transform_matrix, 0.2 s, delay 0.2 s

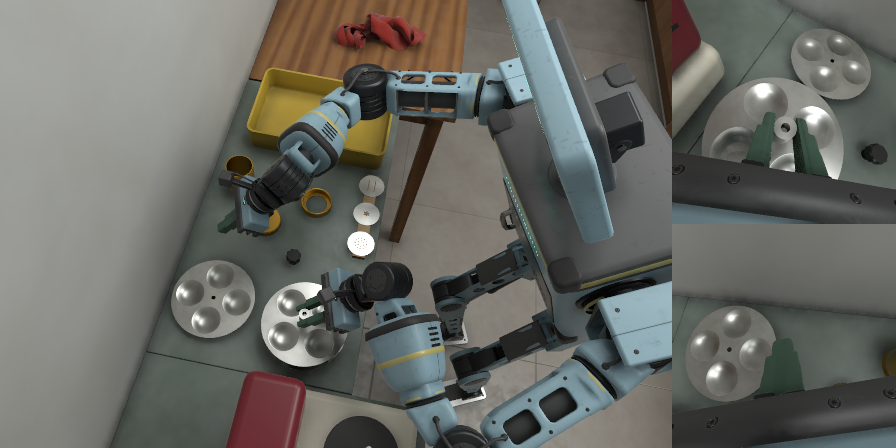R 700 -163 122, 64 -2 -77, -2 -100 2, 0. L 562 52 107, 70 -6 -71, -8 -100 0, 21. Base. Camera 627 397 1107, -14 -47 -87, -98 18 6
right matrix: 0.767 -0.016 0.641 0.700 -0.002 -1.000 -0.022 -0.163 0.642 0.016 -0.767 0.122; gripper: 0.000
left matrix: 0.710 -0.076 0.700 0.562 -0.051 -0.997 -0.056 0.052 0.703 0.004 -0.712 0.107; gripper: 0.021
base: 0.000 0.000 0.000

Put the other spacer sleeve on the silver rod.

right matrix: 0.767 -0.016 0.641 0.700 -0.002 -1.000 -0.022 -0.163 0.641 0.016 -0.767 0.122
left matrix: 0.710 -0.075 0.701 0.562 -0.051 -0.997 -0.055 0.049 0.703 0.003 -0.711 0.104; gripper: 0.010
